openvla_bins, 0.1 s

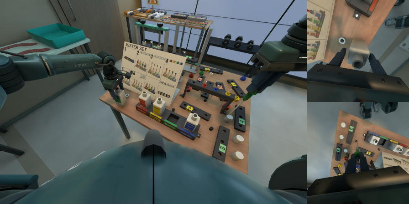R 300 -40 310, -1 64 77, -100 0 -1, 12. L -205 -52 624, 0 63 77, -32 73 -60, 70. Base. Head 0 50. Camera 547, 0 -64 -77

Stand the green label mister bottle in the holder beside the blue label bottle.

128 128 128 128 128 128 22 128 128 128 128 128 128 110 128 128 128 128 128
